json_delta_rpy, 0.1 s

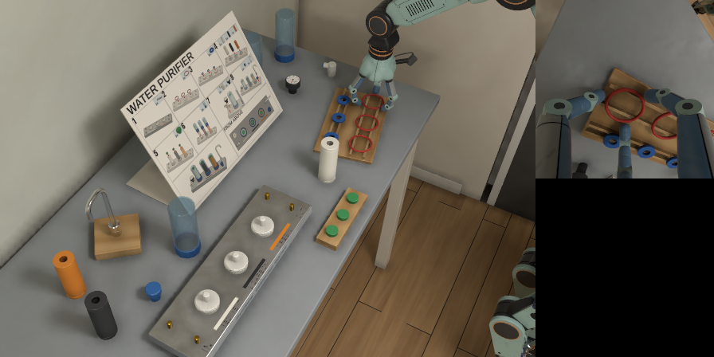R 610 -27 30, 0 1 -100, -26 96 1, 64, tips 0 -40 147, 35 20 147, -35 20 146. Base. Camera 120 1218 1189, 37 -55 -75, -84 -55 0

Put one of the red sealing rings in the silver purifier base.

{"arm": {"position": {"x": 0.1, "y": 0.2, "z": -0.3}, "rotation": {"roll": 0.0, "pitch": 0.0, "yaw": -0.2}, "grip": 0.44, "thumb": {"thumb_x": 0.0, "thumb_y": 3.4, "thumb_z": 0.3}, "index": {"index_x": -1.8, "index_y": -1.0, "index_z": -0.1}, "middle": {"middle_x": 1.8, "middle_y": -1.5, "middle_z": -0.1}}}
